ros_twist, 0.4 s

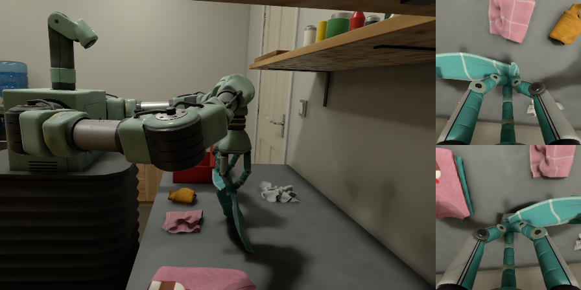R 497 -163 188, 0 0 -100, 62 79 0, 1, tips 0 -5 147, 8 7 147, -8 6 146. L 497 4 187, 0 0 -100, -63 78 1, 2, tips 0 7 147, 10 -4 146, -7 -6 147. Base. Camera 386 -898 443, 10 98 -20, 100 -9 4

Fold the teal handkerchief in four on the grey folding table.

right_twist: {linear: {x: -0.055, y: 0.052, z: 0.072}, angular: {x: 0.00, y: 0.00, z: 0.00}}
right_gripper: {position: 0.011}
right_thumb: {thumb_x: 0.000, thumb_y: 0.000, thumb_z: 0.000}
right_index: {index_x: 0.000, index_y: 0.000, index_z: 0.000}
right_middle: {middle_x: 0.000, middle_y: 0.000, middle_z: 0.000}
left_twist: {linear: {x: -0.055, y: 0.054, z: 0.071}, angular: {x: 0.00, y: 0.01, z: -0.01}}
left_gripper: {position: 0.011}
left_thumb: {thumb_x: 0.000, thumb_y: 0.000, thumb_z: 0.000}
left_index: {index_x: 0.000, index_y: 0.000, index_z: 0.000}
left_middle: {middle_x: 0.000, middle_y: 0.000, middle_z: 0.000}
cmd_vel: {linear: {x: 0.000, y: 0.000}, angular: {z: 0.000}}
